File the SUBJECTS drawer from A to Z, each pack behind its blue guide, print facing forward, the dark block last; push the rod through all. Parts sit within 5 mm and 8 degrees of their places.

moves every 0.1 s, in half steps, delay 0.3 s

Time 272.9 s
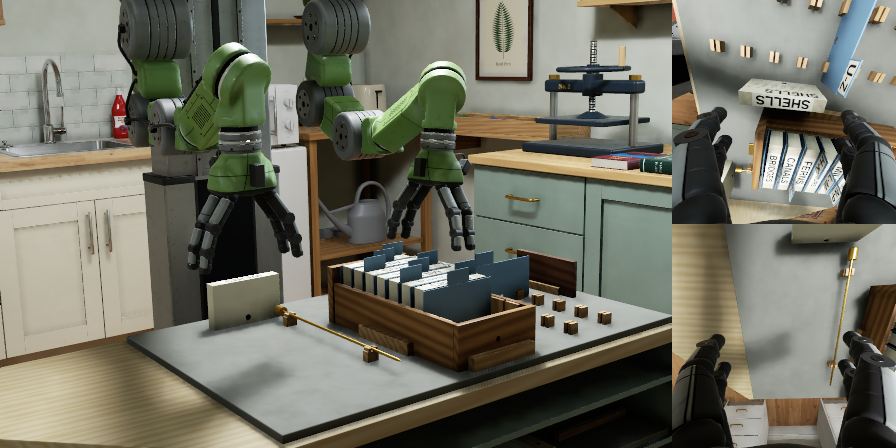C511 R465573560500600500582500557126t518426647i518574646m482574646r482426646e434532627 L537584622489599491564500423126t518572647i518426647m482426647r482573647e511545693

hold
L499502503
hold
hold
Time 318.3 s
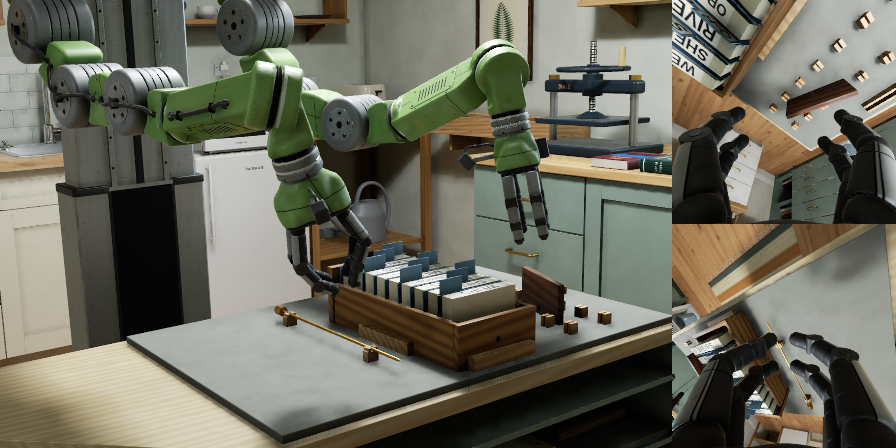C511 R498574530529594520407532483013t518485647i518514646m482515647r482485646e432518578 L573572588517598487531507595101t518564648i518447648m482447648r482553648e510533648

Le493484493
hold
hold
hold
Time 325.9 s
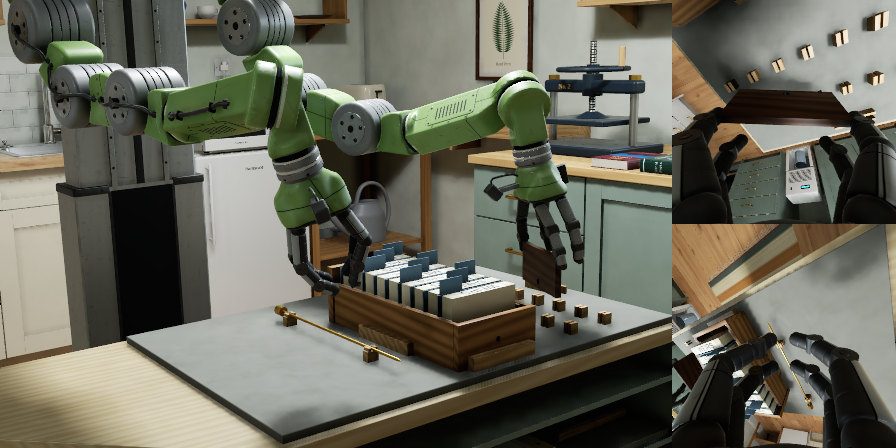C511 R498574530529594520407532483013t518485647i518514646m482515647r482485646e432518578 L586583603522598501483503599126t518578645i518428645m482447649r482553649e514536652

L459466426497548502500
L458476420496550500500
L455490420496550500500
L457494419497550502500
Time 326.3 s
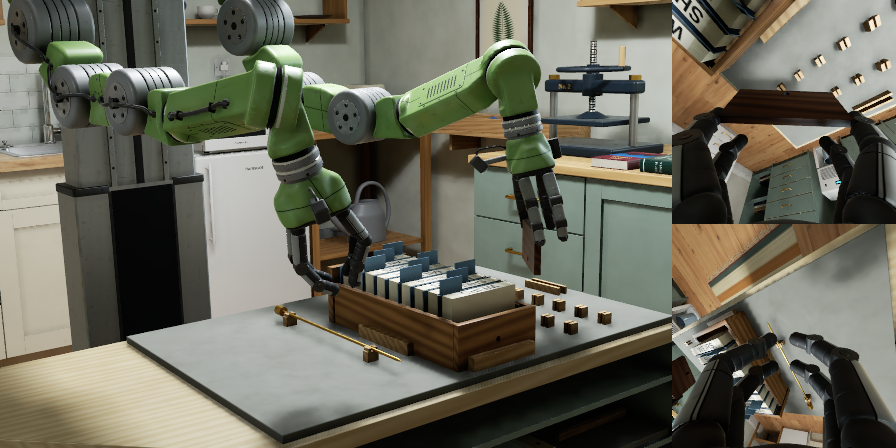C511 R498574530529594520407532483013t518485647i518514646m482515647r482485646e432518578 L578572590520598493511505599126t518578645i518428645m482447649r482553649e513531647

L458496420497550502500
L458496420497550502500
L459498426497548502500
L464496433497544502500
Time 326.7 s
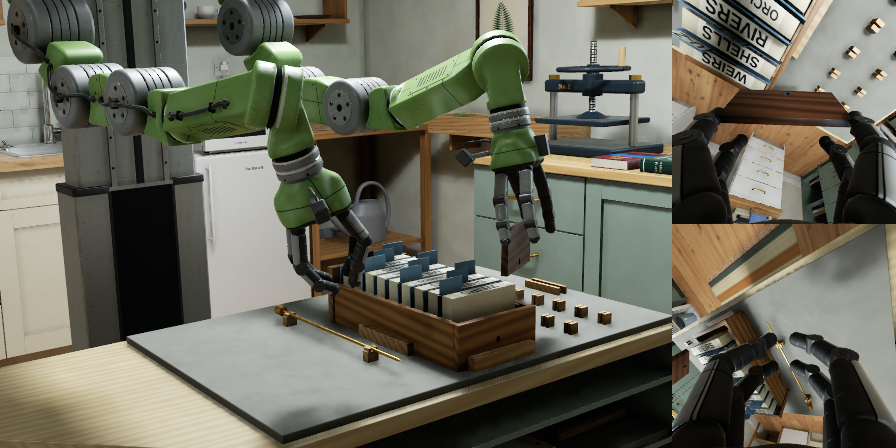C511 R498574530529594520407532483013t518485647i518514646m482515647r482485646e432518578 L569569571515598485547506588126t518578645i518428645m482447649r482553649e511526640

L469498446497534502500
L475500459497526502500
L483510476498518501500
L488520488498512501500
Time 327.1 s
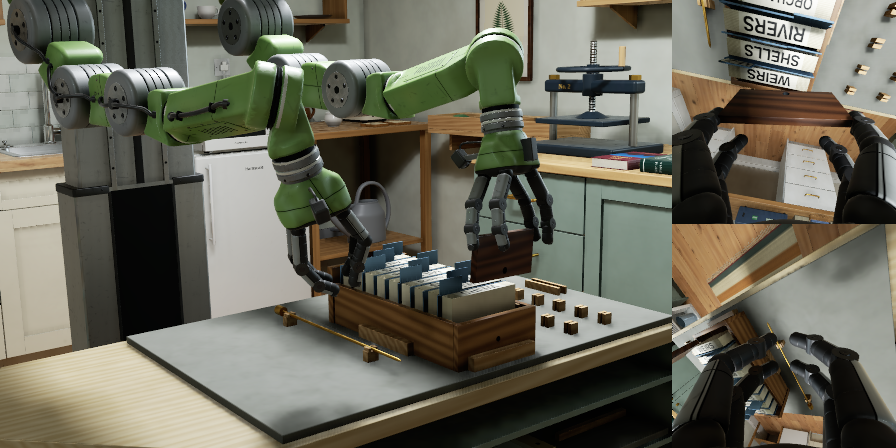C511 R498574530529594520407532483013t518485647i518514646m482515647r482485646e432518578 L560568555507598479574509567126t518578645i518428645m482447649r482553649e510518631

L491530501
L495530508t500491503i500517504
L496524509
L500514507
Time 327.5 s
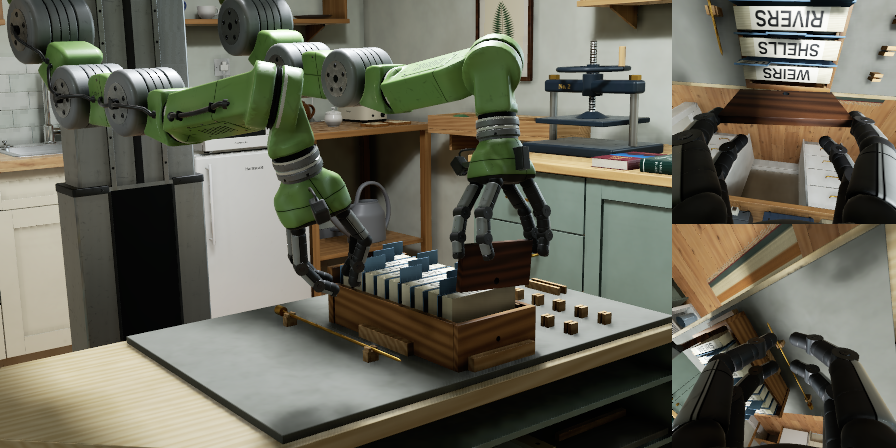C511 R498574530529594520407532483013t518485647i518514646m482515647r482485646e432518578 L556571549504597478582510557126t518578645i518428645m482447649r482553649e510513627

L500508507
hold
hold
hold
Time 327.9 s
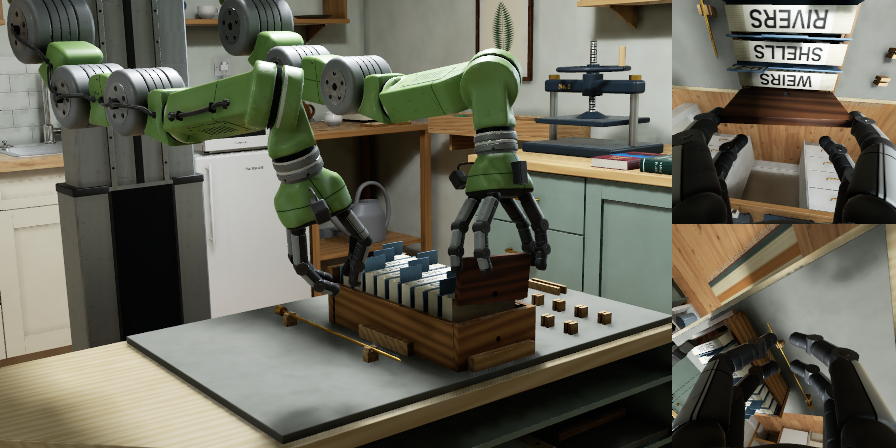C511 R498574530529594520407532483013t518485647i518514646m482515647r482485646e432518578 L556576549504597478582510557126t518578644i518429645m482447649r482553649e510517628

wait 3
L497500507
L496500509
hold
L500498504
hold
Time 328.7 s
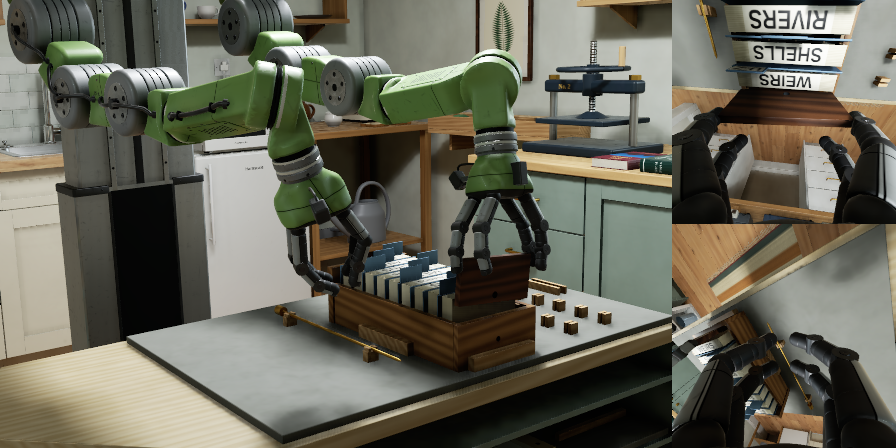C511 R498574530529594520407532483013t518485647i518514646m482515647r482485646e432518578 L556576550504597478582510557126t518578644i518429645m482447649r482553649e510517628

hold
L499502506
L499504506
L496506505
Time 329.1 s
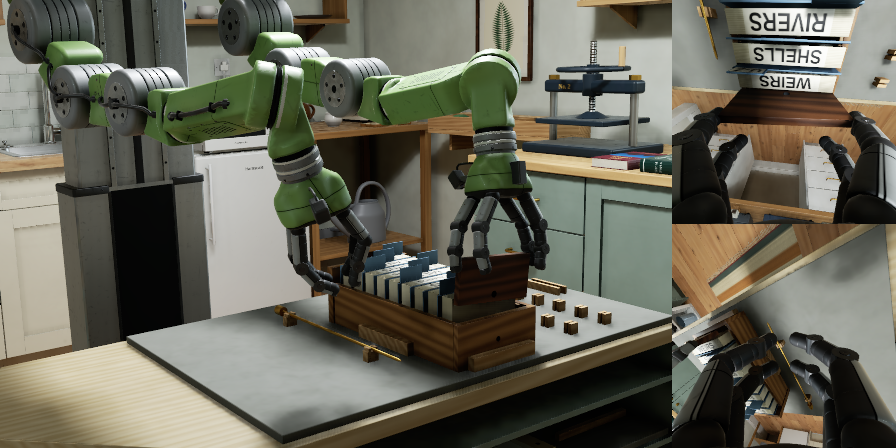C511 R498574530529594520407532483013t518485647i518514646m482515647r482485646e432518578 L556576550504597478582510557126t518578644i518429645m482447649r482553649e509518628

L496508505497500499500
hold
L499504506
hold
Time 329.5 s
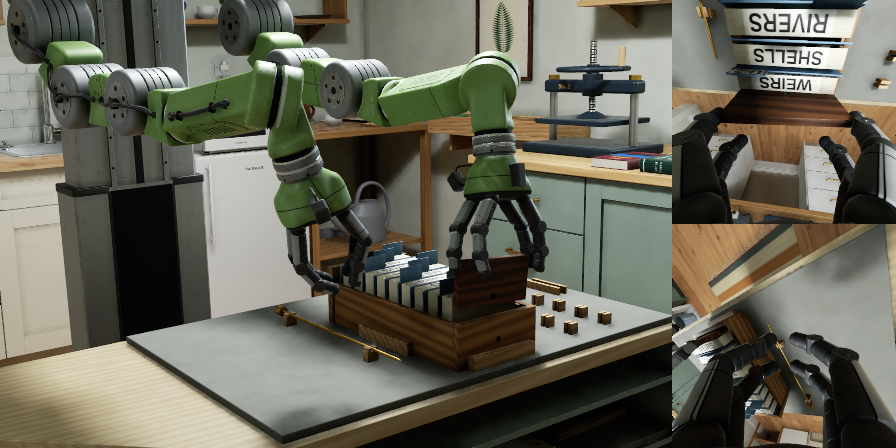C511 R498574530529594520407532483013t518485647i518514646m482515647r482485646e432518578 L555576550504597477582510557126t518578644i518429645m482447649r482553649e509518629

hold
L500500504
hold
hold
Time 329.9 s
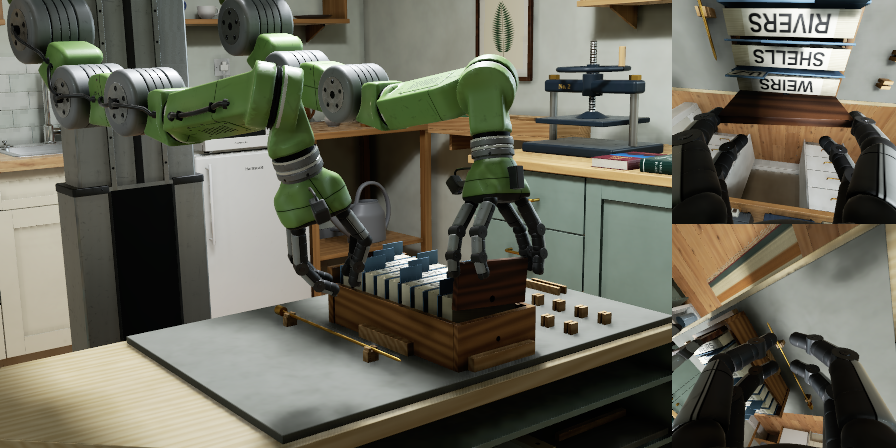C511 R498574530529594520407532483013t518485647i518514646m482515647r482485646e432518578 L555577550504597477582510557126t518578644i518429645m482447649r482553649e509520629

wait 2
L499504506
L499508506
L499510506
L499512506
hold
L500504504
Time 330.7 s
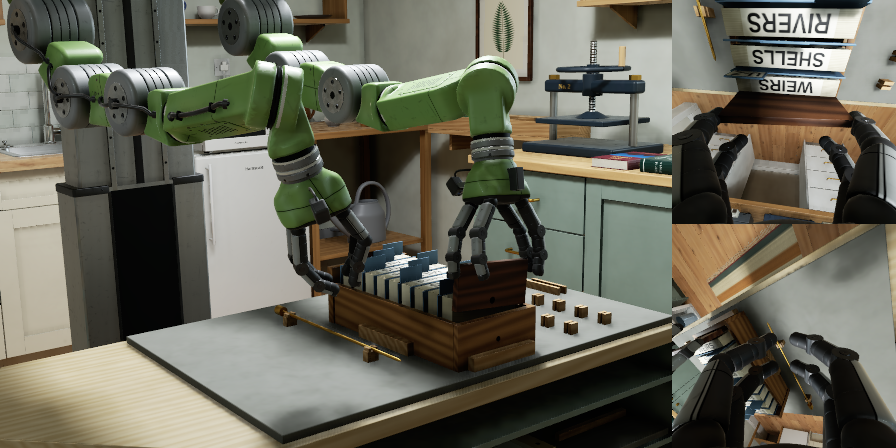C511 R498574530529594520407532483013t518485647i518514646m482515647r482485646e432518578 L555578550504597477582510557126t518578644i518429645m482447649r482553649e509520629

hold
hold
hold
hold
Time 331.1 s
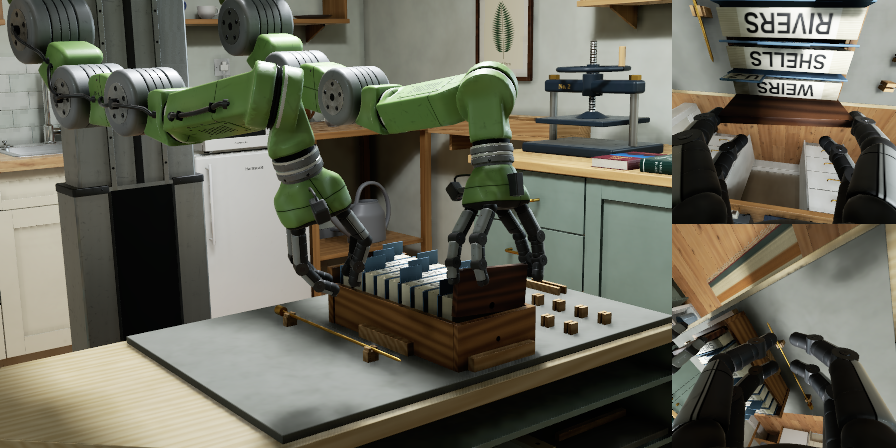C511 R498574530529594520407532483013t518485647i518514646m482515647r482485646e432518578 L555580550504597477582510557126t518578644i518429645m482447649r482553649e509521629

L501500506499498498500
L501502506
L499504506500500496500
L496508505503500493500
L495510503506500491500
L496508500506500491500
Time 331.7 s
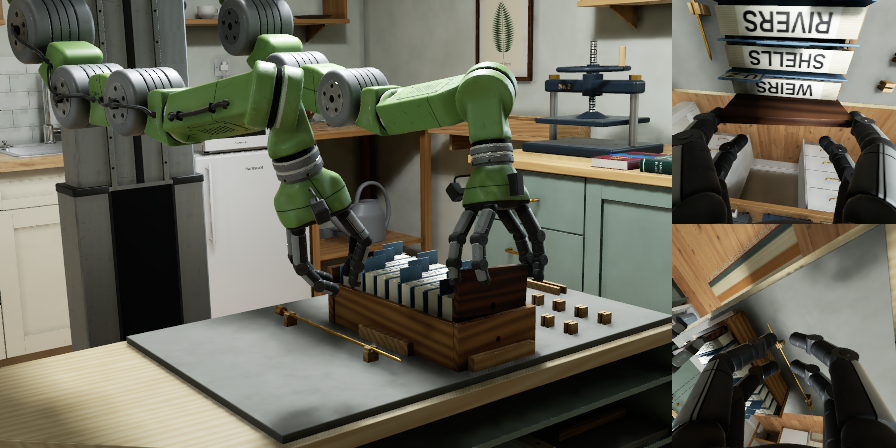C511 R498574530529594520407532483013t518485647i518514646m482515647r482485646e432518578 L555580550505597476581510557126t518578644i518428645m482447649r482553649e508522630

L497508502505500492500
hold
hold
hold
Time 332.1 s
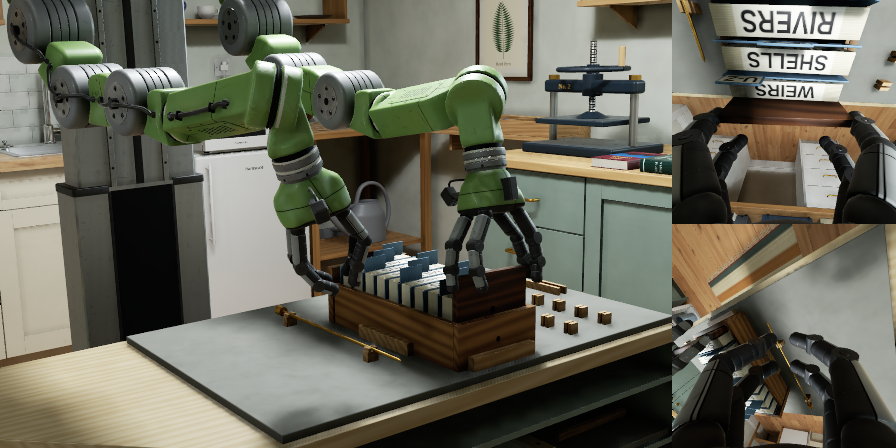C511 R498574530529594520407532483013t518485647i518514646m482515647r482485646e432518578 L554581550510597479582503558126t518577644i518428645m482447649r482553649e506523629

hold
hold
L500506504
L500512504
L500522504501500502500
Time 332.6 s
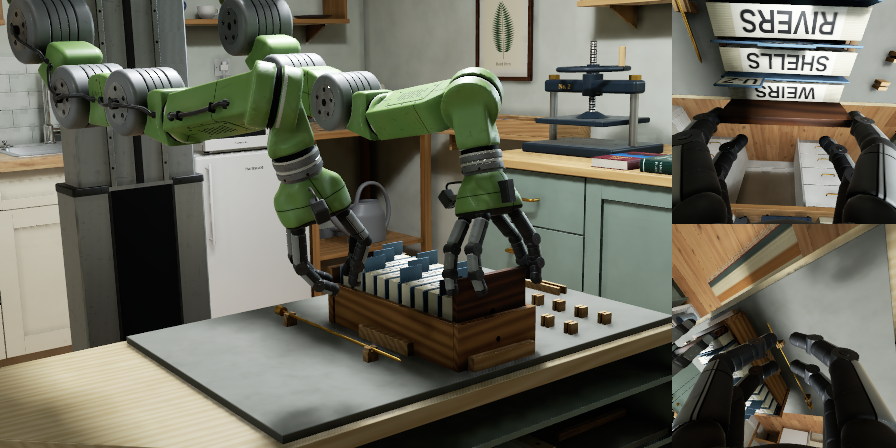C511 R498574530529594520407532483013t518485647i518514646m482515647r482485646e432518578 L554582550512597480582502558126t518577645i518428645m482447649r482553649e506523629

L500532504
L500536504503500501500
L499532503t500495503i500514504
L500520504t500498501i500505502
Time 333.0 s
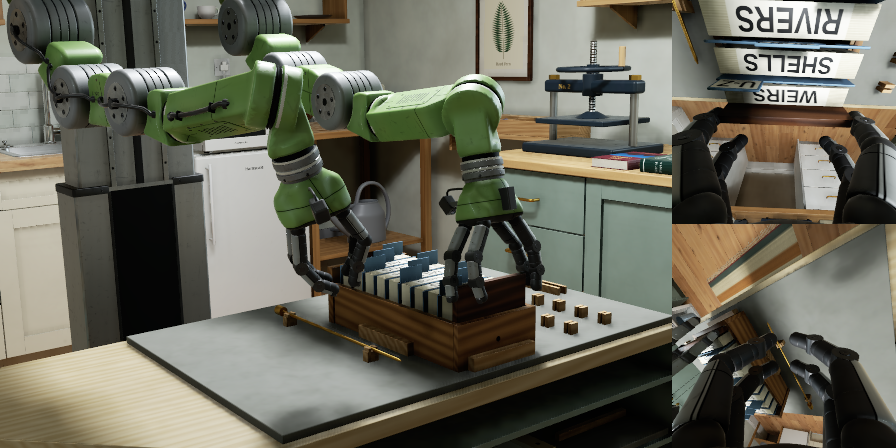C511 R498574530529594520407532483013t518485647i518514646m482515647r482485646e432518578 L554586550511598481582502558126t518577645i518428645m482447649r482553649e506523628

L499512506t500499500i500499500m500499500r500501500
Lt500501500i500499500m500498500r500502500
Lt500502500i500499500m500497500r500503500
Lt500502499i500498500m500497500r500503500
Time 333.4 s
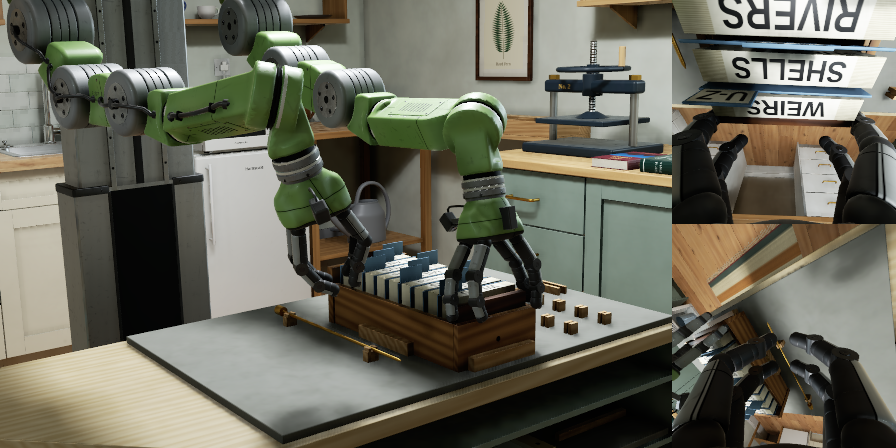C511 R498574530529594520407532483013t518485647i518514646m482515647r482485646e432518578 L554591550511598482582501558126t518578644i518427645m482447649r482553649e507522627

Lt500503499i500496500m500491500r500509500
Lt500505497i500492498m500480497r500520497
Lt500508494i500489494m500475492r500525492
L499496506t500507495m500479491r500521491
L499488506t500503498i500496497m500487493r500513493
